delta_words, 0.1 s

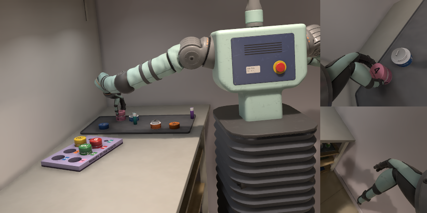R 459 381 1792, 0 100 0, -7 0 100, 81, tips 13 -10 103, 18 89 104, 3 90 105. L -245 494 1861, 0 100 0, -38 0 -92, 40, tips 13 -14 104, 22 -67 105, 5 -66 105. Base. Camera 544, -2 25 97, 100 8 0

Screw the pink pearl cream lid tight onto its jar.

R left 2 away 1 tipaway 0t500500500m500500500 L left 4 up 14 near 6 ccw 3 close 15t505461485i497523495m499520494 B500500500
